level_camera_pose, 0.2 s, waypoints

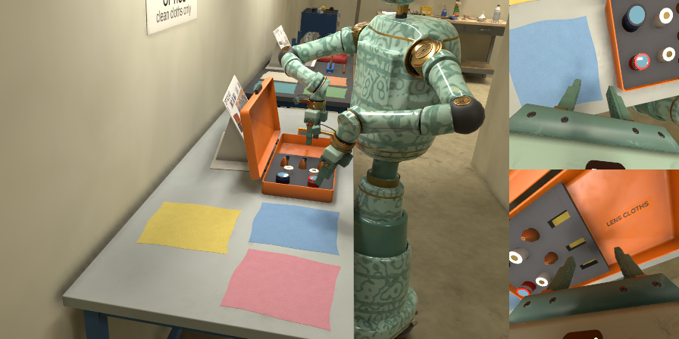R 253 616 1723, 0 100 -1, 43 1 90, 72. L 241 601 1330, -28 94 20, 56 0 83, 48. Base. Camera 726, 2 40 92, 100 -5 0
R563654681500600499543501590072 L560650583472594520556500583048 B500500500

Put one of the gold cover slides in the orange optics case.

R561654691499600500557500582072
